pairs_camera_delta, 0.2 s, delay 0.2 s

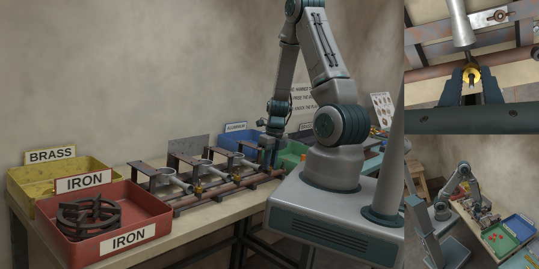R 253 117 1290, -9 96 27, 81 -8 58, 24. Base. Camera 470, 9 -96 -26

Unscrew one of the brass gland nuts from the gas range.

position x=-2 y=+1 z=+1 rotation rx=+0.7 ry=-7.2 rz=-2.1 grip=+14 | base forward=+0 left=+0 turn_left=+0.0
